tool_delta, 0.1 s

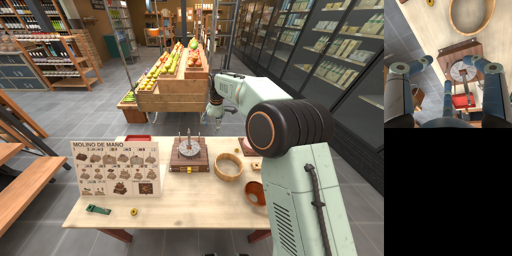R 120 452 534, 5 100 6, -77 8 -64, 67, tips 0 -42 147, 36 21 147, -36 21 146. Base. Head 0 41. Camera 717, 0 66 75, 100 0 0

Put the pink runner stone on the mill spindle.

R525464532506500498501t500500500i500500500m500500500 B500500500
